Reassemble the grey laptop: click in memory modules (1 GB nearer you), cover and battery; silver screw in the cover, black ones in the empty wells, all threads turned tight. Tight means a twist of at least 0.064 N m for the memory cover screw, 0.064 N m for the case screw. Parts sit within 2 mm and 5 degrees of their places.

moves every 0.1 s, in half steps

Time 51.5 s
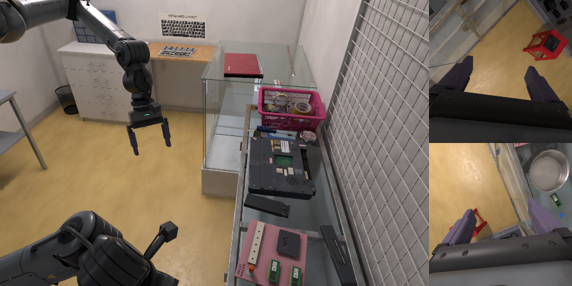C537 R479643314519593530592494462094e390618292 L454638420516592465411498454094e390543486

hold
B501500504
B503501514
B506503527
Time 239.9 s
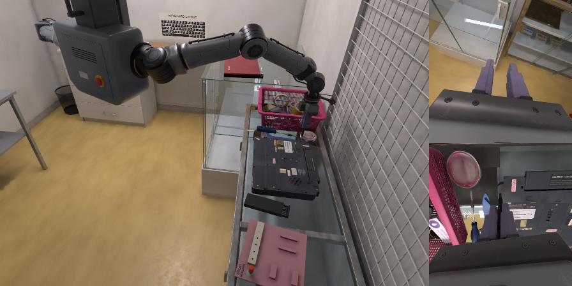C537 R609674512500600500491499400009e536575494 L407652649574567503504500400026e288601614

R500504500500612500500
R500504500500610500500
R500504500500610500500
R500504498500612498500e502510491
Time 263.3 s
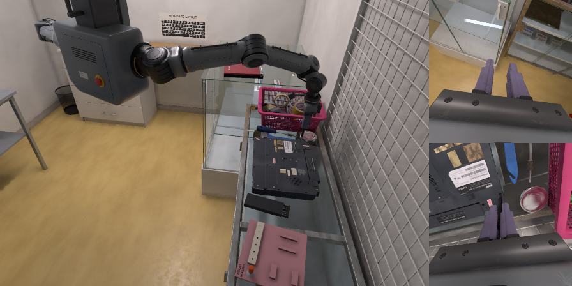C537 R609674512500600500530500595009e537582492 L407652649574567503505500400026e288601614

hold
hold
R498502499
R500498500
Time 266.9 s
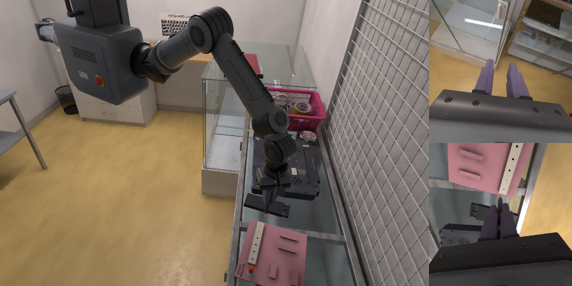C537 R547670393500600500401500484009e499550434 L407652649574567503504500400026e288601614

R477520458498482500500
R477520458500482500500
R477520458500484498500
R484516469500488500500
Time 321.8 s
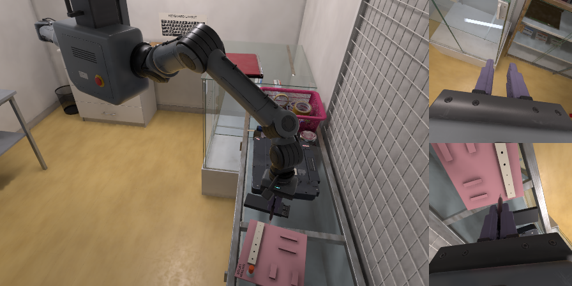C537 R550669388500600500408500540009e492558423 L407652649574567503504500400026e288601614

R467518465500484500500
R467520467498484500500
R467520465498484500500
R469520466500484500500
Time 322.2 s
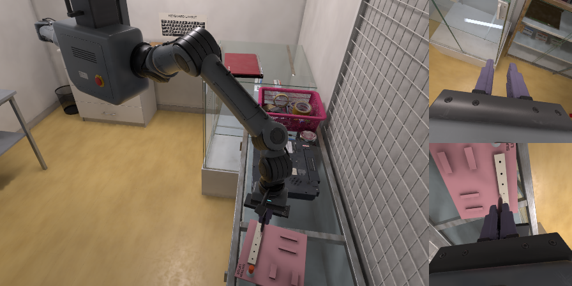C537 R542673380500600500404500527009e490560421 L407652649574567503505500400026e288601614

R481514480500490500500
R494504493
hold
R500498500500500500500
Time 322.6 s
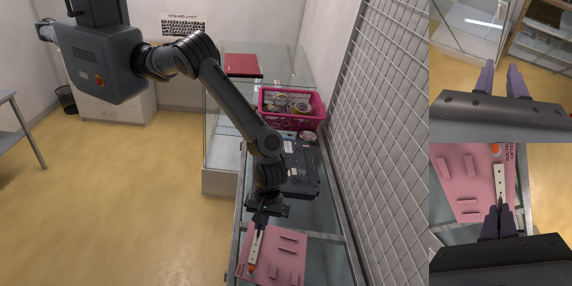C537 R539675376500600500402500521009e490561420 L407652649574567503505500400026e288601614

hold
hold
hold
R500508500
R500516500
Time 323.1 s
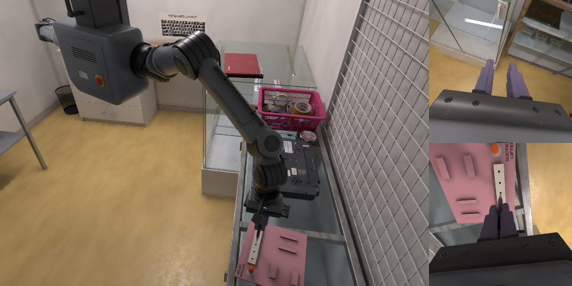C537 R539676376500600500402500521009e490561420 L407652649574567503505500400026e288601614

R500516502
R500510500
hold
hold
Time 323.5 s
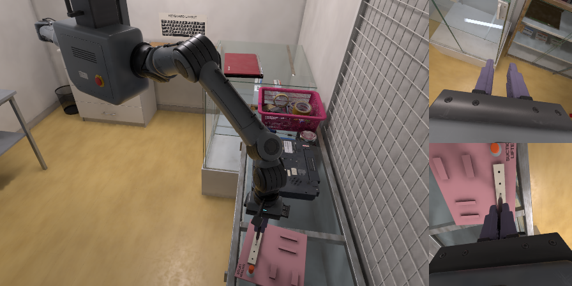C537 R539678376500600500402500521009e490563420 L407652649574567503504500400026e288601614

R500494500
R503486505500498500500
R527472526500486500500
R551460549500472500500
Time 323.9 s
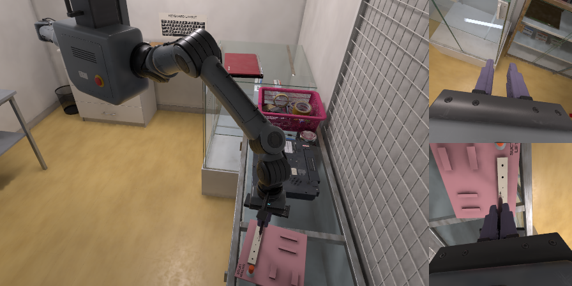C537 R543674380500600500401500514009e491560421 L407652649574567503505500400026e288601614

R564460560500466500500
R567468564502466500500
R565480564502466500500
R567492564500464500500
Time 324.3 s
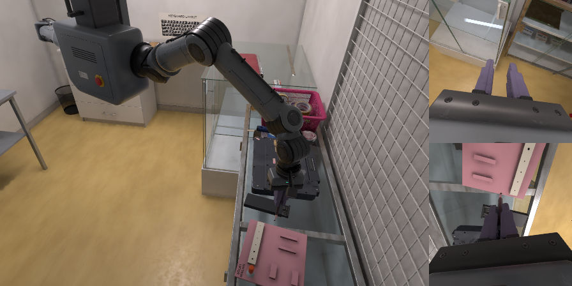C537 R557668394500600500401500487009e498555429 L407652649574567503505500400026e288601614

R568498566500464500500
R568500566500466500500
R567500564500466500500
R567500564500464500500
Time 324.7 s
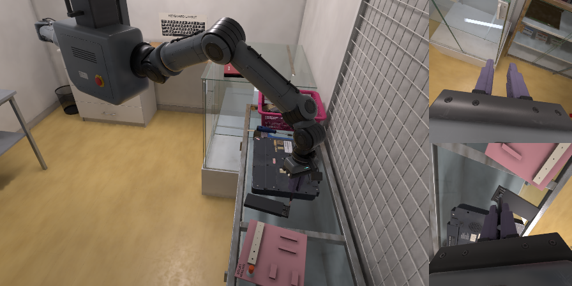C537 R572668409499600500408499460009e508557436 L407652649574567503505500400026e288601614

R567500564500464498500
R565500562500466498500
R562500559500466500500
R556500554502468500500
